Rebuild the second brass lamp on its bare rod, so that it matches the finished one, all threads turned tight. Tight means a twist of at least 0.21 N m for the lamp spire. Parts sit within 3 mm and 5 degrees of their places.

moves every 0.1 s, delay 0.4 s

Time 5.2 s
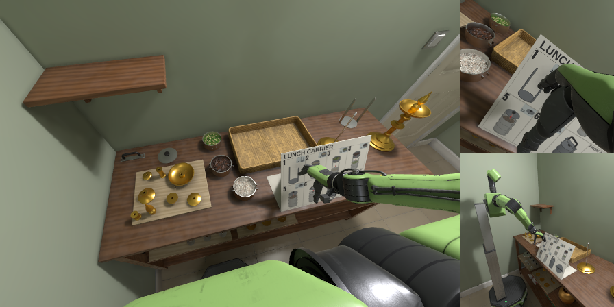C553 R573660329500600500476500597096t515488623i521606624m504606625r487607622e620559272 E486554

hold
Rm500498500
Ri498500500m500481499r500489501
Ri496500500m500456485r500458494
Ri495500500m502444462r502436467
Rm502457456r503447447
Ri498500500m502481467r502476456
Rr501496477
Rm500499493r500499493
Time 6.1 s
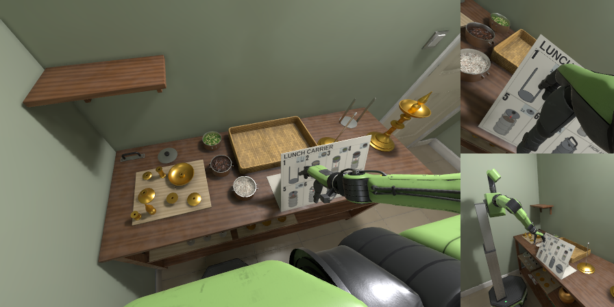C553 R573660329500600500476500597081t515488623i518606624m504563611r488565615e620559272 E486554

Rt500501500i499499500m500500496r500500495
R497500499500500502500t500509501i499491501
R494501497499500505500t500512501i500489501
R490502494498500509500t500515501i500485501
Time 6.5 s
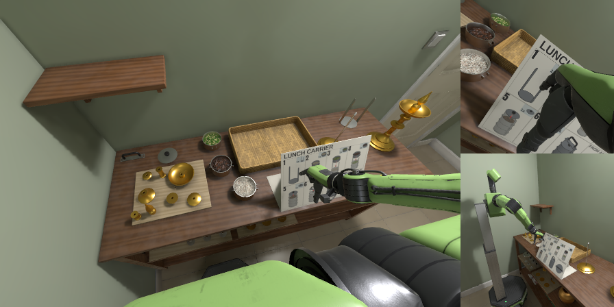C553 R573660329500600500476500597072t515488623i516605624m506544577r490540570e620559272 E486554

R486502491497501512500t500513500i500487500
R483501490496501515500t500513500i500487500
R483500489496501516500t500503500i500498500
R484500489496502516500t500512500i500490500m500500498r500500498
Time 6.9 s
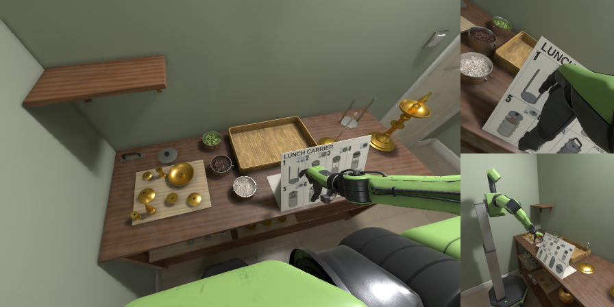C553 R570660327493600498475500597054t515500624i515593625m506544575r490540566e620560271 E486554

R485499489497502515500t500504500i500496500m500500499r500500499
R487499491497501512500i500495500
R491499494498501509500t500502500i500495500r500500501
R495499497499501505500t500512498i501486498m500500498r500500498
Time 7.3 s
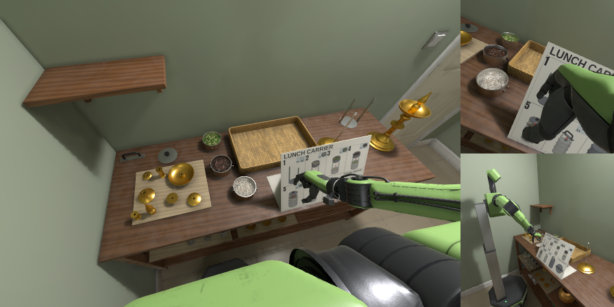C553 R562661322470595493478500597039t515510624i515583625m506544574r490540566e621564266 E486554

Rt500499500i500501500m500500501r500500501
Rt500498500
hold
hold
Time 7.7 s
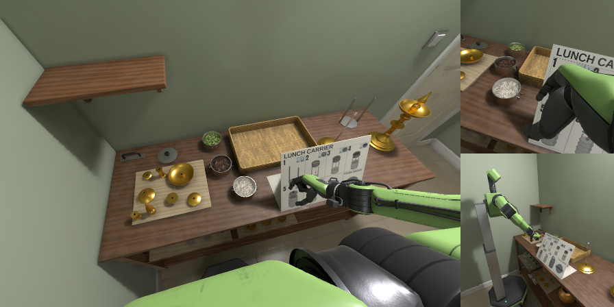C553 R558660320457590491479500598026t515517624i515573625m506544573r490540565e621567262 E486554

B500500503
B500500510
B500500521
R499500500 B500500532
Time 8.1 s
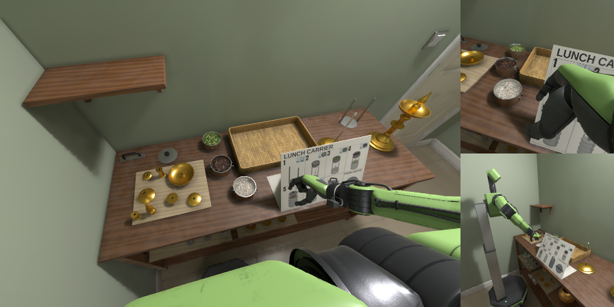C553 R558660320457590491479500598030t515515624i515578625m506544574r490540566e621567262 E486554

B500500542
B500500550
R499500500500499500500 B500500558
R499499500 B500500565
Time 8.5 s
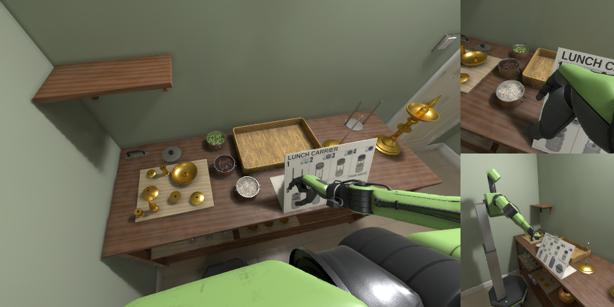C553 R558660320457590491479500598031t515515624i515578625m506544574r490540566e621567262 E486554

B500500571
B500500575
B500500578
B500500581
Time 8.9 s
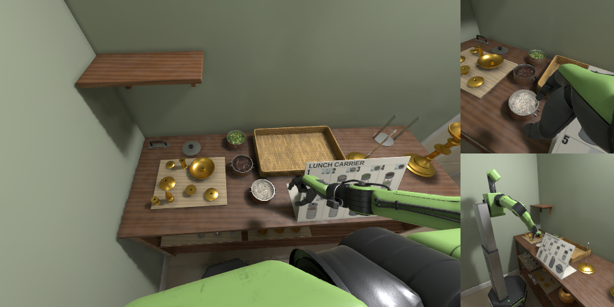C553 R558660319457590491479500598031t515515624i515578625m506544574r490540566e621567263 E486554

B500500581
B500500579
B500500577
B500500573
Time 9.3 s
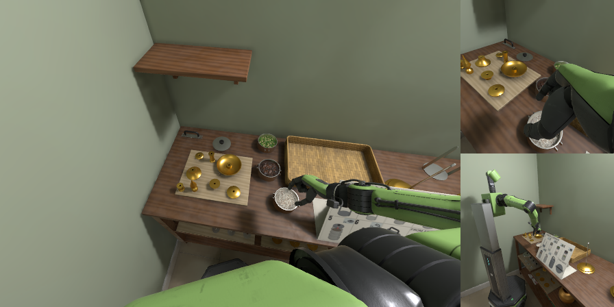C553 R557660319457590491479500598031t515515624i515578625m506544574r490540566e622567259 E486554

B500500568
B500500561
B500500553
B500500544
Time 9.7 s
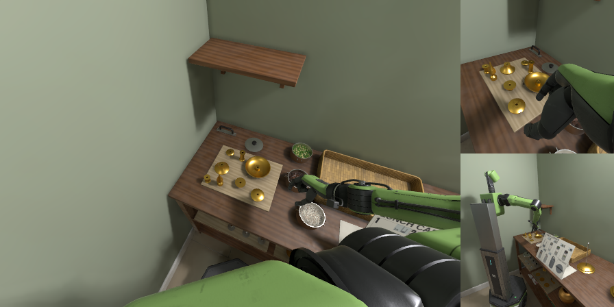C553 R558660319457590491479500598031t515515624i515578625m506544574r490540566e621567262 E486554

B500500535
B500500526
B500500515
R501501500
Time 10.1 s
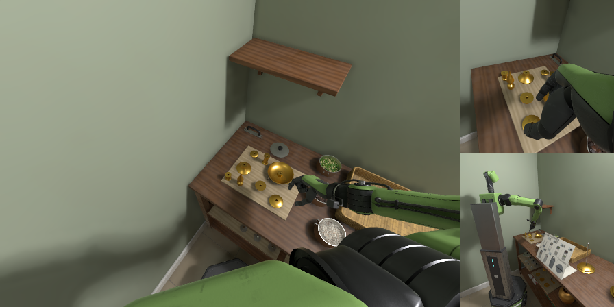C553 R558660319457590491479500598031t515515624i515578625m506544574r490540566e621567262 E486554

hold
hold
R499500500
hold
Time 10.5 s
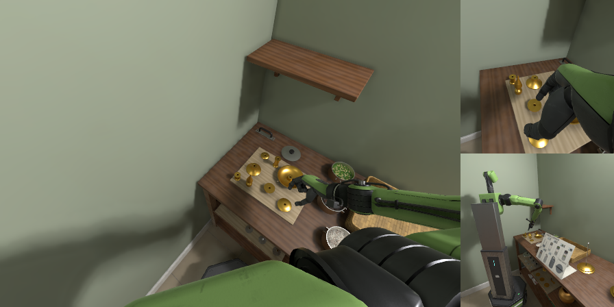C553 R558660319457590491479500598031t515515624i515578625m506544574r490540566e621567262 E486554

hold
hold
R500501501501504500500
R501503503502508501500
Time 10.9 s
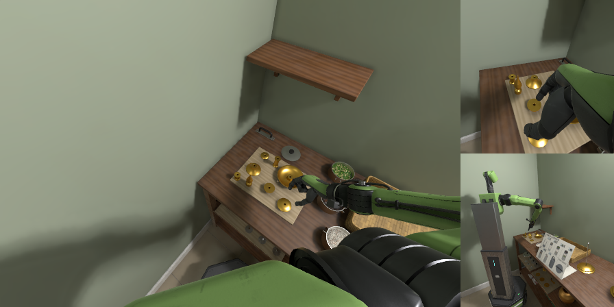C553 R558660320457590491479500598031t515515624i515578625m506544574r490540566e621567263 E486554

R502504505503512501500
R502506507504515501500
R502507508504517502500
R501508509504518502500
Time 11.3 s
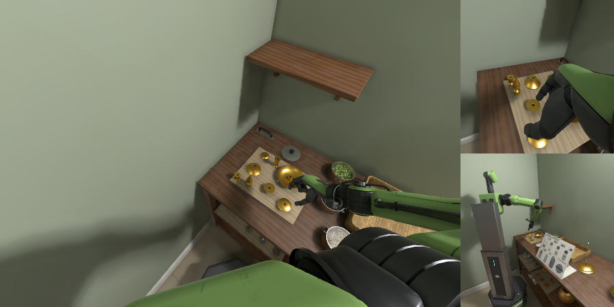C553 R558660320456590495484498599031t515515624i515578625m506544574r490540566e621570259 E486554

R500509511503518502500
R499510513503518501500
R498512515502518501500
R496514518501518501500
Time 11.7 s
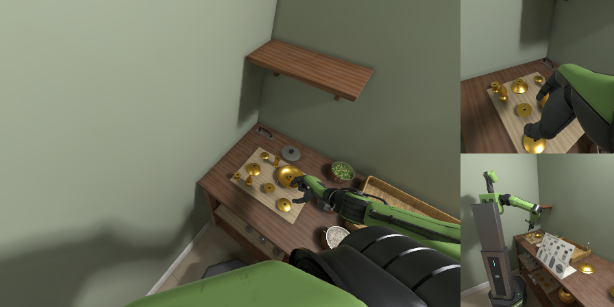C553 R559663324455588510509493599031t515515624i515578625m506544574r490540566e617584246 E486554

R493517524500518501500
R489519531499518501500
R485521538497515500500
R481522543496512500500
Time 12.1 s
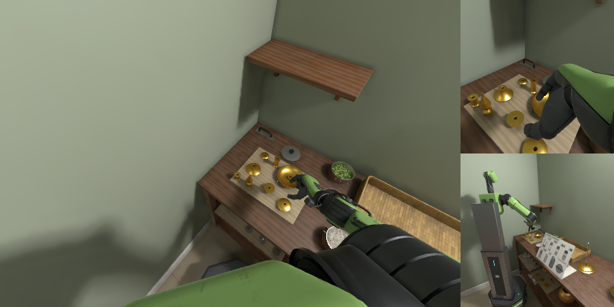C553 R558667330457587523532491594031t515515624i515578625m506544574r490540566e609598238 E486554

R479520545495507500500
R480518545496504500500
R481516544497501499500
R482513539497499499500
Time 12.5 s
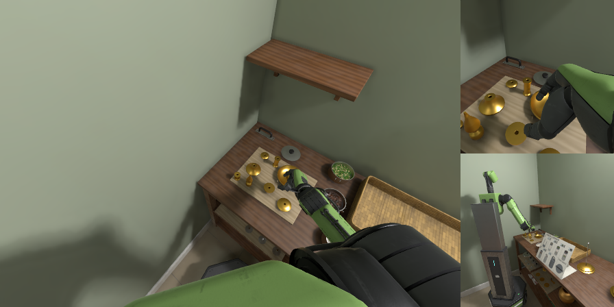C553 R552677347463588530555495583031t515515624i515578625m506544574r490540566e581625242 E486554

R485509530
R490506520499499500500
R496503510
hold
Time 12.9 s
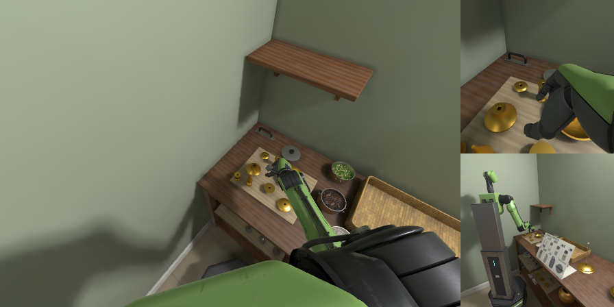C553 R543685365464590526557499582031t515515624i515578625m506544574r490540566e563633260 E486554

hold
hold
hold
hold
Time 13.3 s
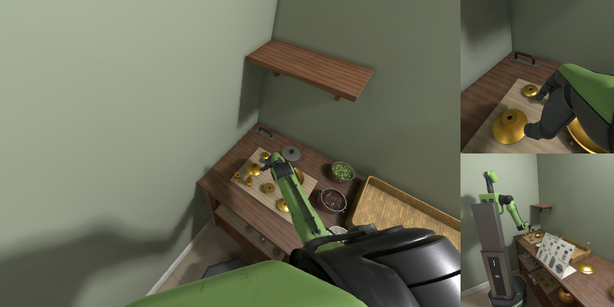C553 R540687370464590525556500583031t515515624i515578625m506544574r490540566e559633266 E486554

R495506503500499500500
R489512507500497500500
R484517510500496500500
R483519510500496500500
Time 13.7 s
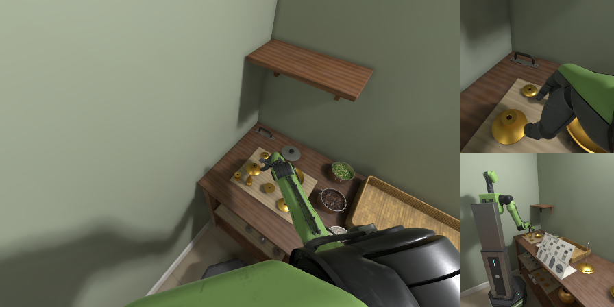C553 R540687370464590525556500583031t515515624i515578625m506544574r490540566e559633265 E486554

R484518509500496500500
R487514507500497500500
R490511505500498500500
R494509504500498500500
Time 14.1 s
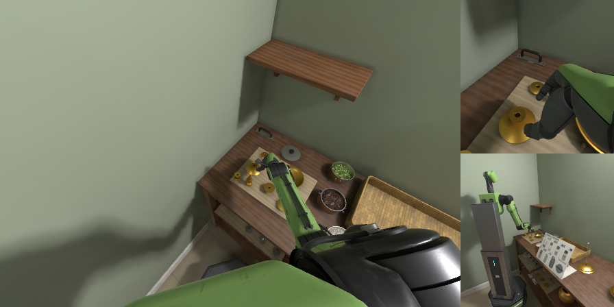C553 R535692373463590523553500585031t515515624i515578625m506544574r490540566e554633269 E486554

R497505502
hold
R500500500
hold
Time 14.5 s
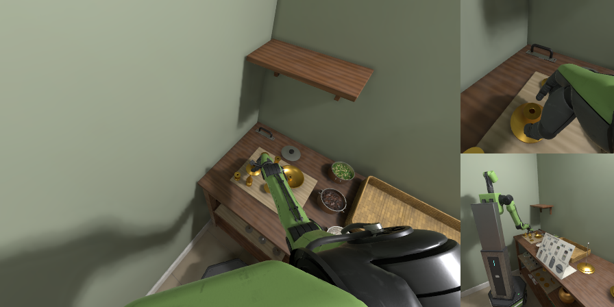C553 R530699376462590522549500587031t515515624i515578625m506544574r490540566e548633275 E486554

Rt500505500i500496500
Ri500495500
Rt500505500i500495500
Rt500504500i500495500
Rt500504500i500495500
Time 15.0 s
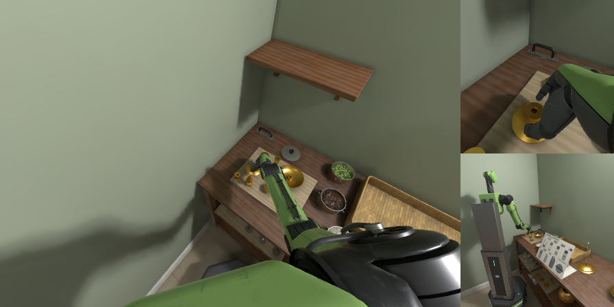C553 R529699377462590522549500587030t515516624i515578625m506544574r490540566e548632276 E486554

Ri500495500
Rt500504500i500495500
Rt500504500i500495500
Rt500501500i500495500
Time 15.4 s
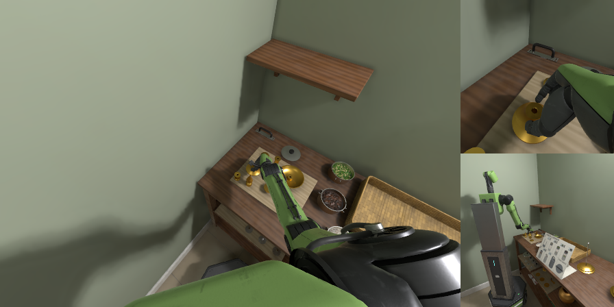C553 R529699377462590522549500587021t515522624i515572625m506544574r490540566e548632275 E486554

Ri500499500
Rt500511498i501489497m500500498r500500498
Rt502524493i503478492m500500497r500500497
Rt503532489i505470488m500500497
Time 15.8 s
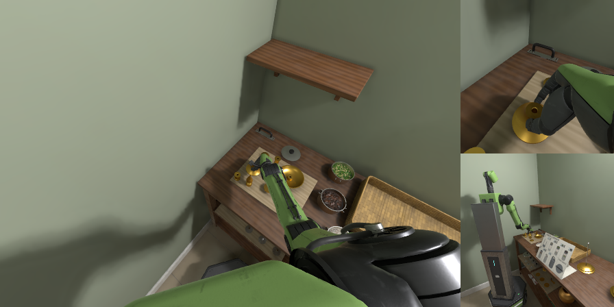C553 R529699377462590522549500587017t515523624i515567626m506544574r490540566e548632275 E486554

Rm500500497r500500497
R500499500t503531489i505470488m500500497r500500497
R500496500m500500497
R500492499m500500497r500500497
R500489500
R499487501t506531489m500500497r500501497
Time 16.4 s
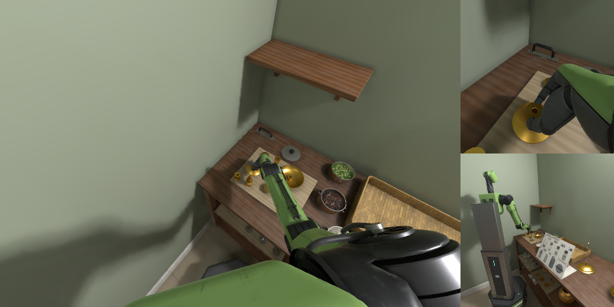C553 R529699377462590522549500587014t515526624i515565625m506544571r490540563e548632275 E486554

R499491500500500500500t510531489i500471487m500500497r500501497
R500492500
Rt512531489m500500497r500501498
hold
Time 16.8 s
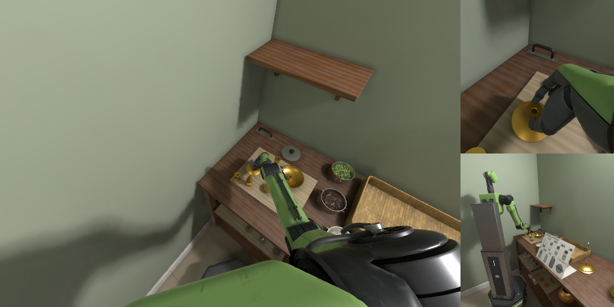C553 R529697376462590521549500587013t510527624i520565626m506544567r490540559e548633274 E486554

hold
hold
R499497499t503532488i505472488m500501500r500501500
R498497499
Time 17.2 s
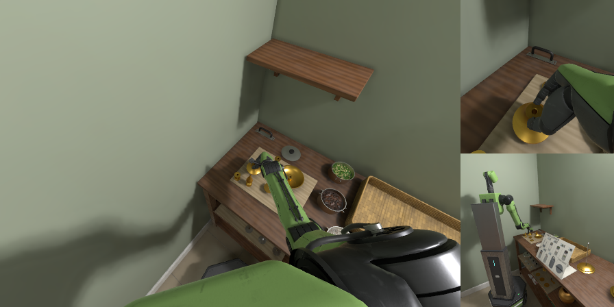C553 R530695376462590521549500587014t516525625i516565625m506544564r490542556e549633274 E486554

hold
hold
Rt501532488
hold
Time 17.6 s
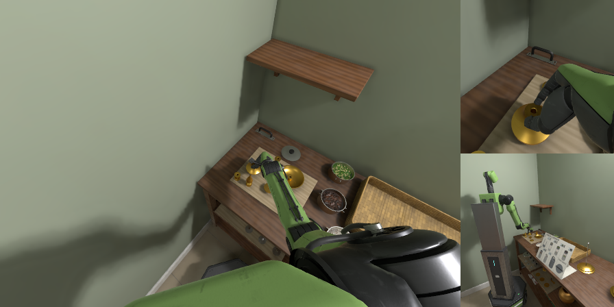C553 R529695376462590521549500587014t518525625i515565625m506545563r490543556e549633274 E486554

R500493499
R500485499
R501475499500501500500
R502467498500502501500
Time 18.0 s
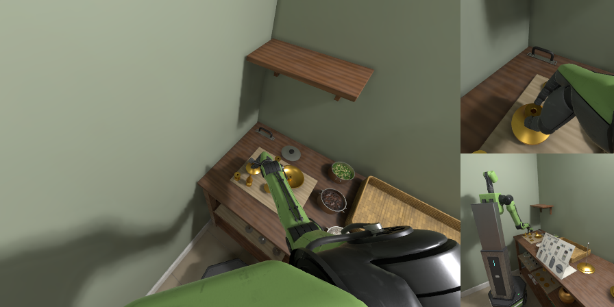C553 R529695376462590521549500587014t517525625i515565625m506545563r490543556e548633274 E486554

R503460497500503501500
R504454496500503500500
R505451495500504500500
R505451494500504500500
